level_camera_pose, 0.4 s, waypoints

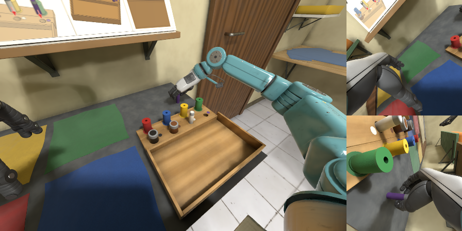R 23 311 491, -29 84 46, -85 0 -53, 27, tips 15 25 124, 21 68 125, 4 67 126. L -239 172 100, 0 100 0, 53 0 -85, 96, tips 15 12 123, 21 -106 124, 4 -106 125. Base. Head -32 42. Camera 359, 0 67 74, 100 0 0
R506578373471584546415500447027t500500500i500500500m500500500 L440543275500600500553500415096t500500500i500500500m500500500 B500500500 E500500

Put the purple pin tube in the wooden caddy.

R506578373471584546415500447012t500507500i500492500m500490500 E499500
